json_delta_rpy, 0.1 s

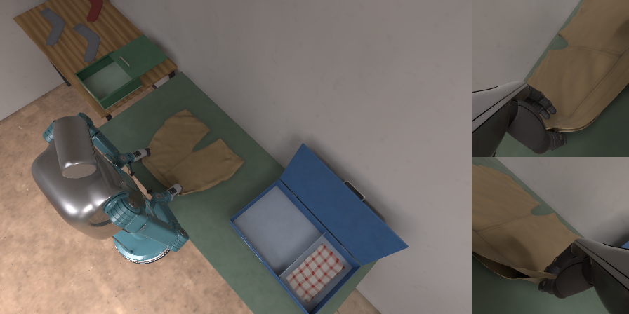R 300 -138 35, 14 5 -99, 99 0 14, 0, tips 15 37 125, 21 51 126, 8 50 125. L 294 172 31, 14 17 -97, -99 0 -14, 38, tips 15 -21 124, 21 -72 126, 4 -74 126. Base. Camera 101 -729 1827, 31 27 -91, 72 -69 4

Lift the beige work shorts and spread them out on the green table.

{"left": {"position": {"x": -1.3, "y": 0.3, "z": 0.4}, "grip": 0.43, "middle": {"middle_x": 0.2, "middle_y": 1.3, "middle_z": -0.3}}}
